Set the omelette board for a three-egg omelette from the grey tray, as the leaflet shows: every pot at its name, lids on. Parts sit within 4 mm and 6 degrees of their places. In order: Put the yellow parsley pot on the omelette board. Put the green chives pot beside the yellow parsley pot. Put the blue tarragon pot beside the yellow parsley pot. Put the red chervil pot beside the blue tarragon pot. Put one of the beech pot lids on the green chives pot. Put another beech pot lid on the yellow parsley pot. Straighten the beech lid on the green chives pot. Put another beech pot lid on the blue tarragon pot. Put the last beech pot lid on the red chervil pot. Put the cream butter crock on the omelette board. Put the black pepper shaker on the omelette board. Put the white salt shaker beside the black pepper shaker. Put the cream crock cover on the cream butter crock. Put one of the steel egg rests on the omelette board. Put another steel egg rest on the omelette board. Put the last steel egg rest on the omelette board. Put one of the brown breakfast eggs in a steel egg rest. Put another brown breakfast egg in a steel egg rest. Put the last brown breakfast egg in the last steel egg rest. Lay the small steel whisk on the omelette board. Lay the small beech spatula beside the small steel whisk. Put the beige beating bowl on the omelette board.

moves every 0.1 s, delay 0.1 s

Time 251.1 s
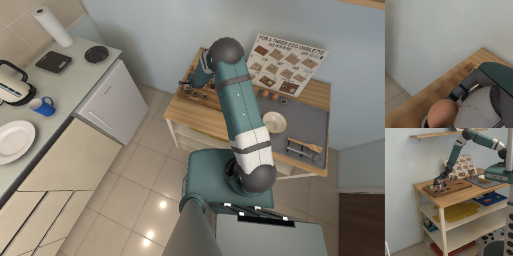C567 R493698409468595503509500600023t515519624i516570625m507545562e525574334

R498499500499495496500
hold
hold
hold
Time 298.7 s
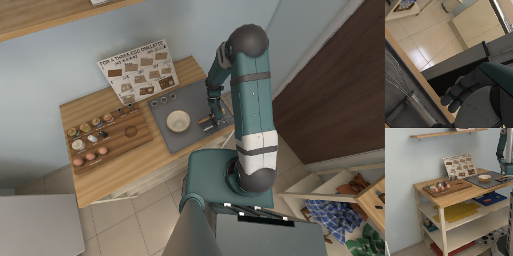C567 R533695344477597492549504413029t515525624i521569625m504568625e536564330

hold
R502504498500501500500
R504510497
R506517496500502500500
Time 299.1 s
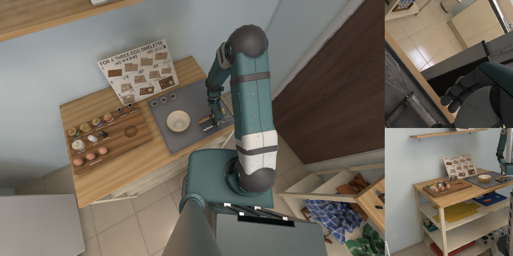C567 R534697344477597492548504413029t515525624i521569625m504568625e536565331

R507521495500502500500
R505522496
R503520498500501500500
R501515499
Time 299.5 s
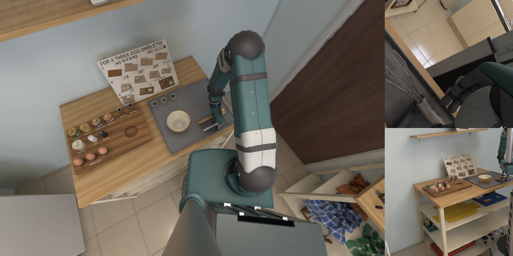C567 R536706342477597492546504412029t515525624i521569625m504568625e537570335

R500509500
R499504500
hold
hold
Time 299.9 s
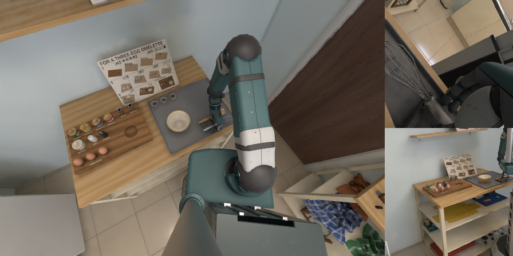C567 R536709342477597492546504411029t515525624i521569625m504568625e537574337

hold
R500500501t500504500i500495500m500495500
hold
R500500501t500504500i500495500m500495500
Rt500504500i500495500m500495500
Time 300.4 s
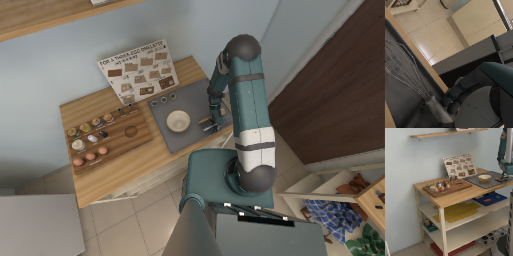C567 R536709342477597493546504411022t515528624i521565625m504565625e537574337

Rt500504500i500495500m500495500
Ri500495500m500495500
Rt500504500i500494500m500500499
Rt500503499i500497499m500498499
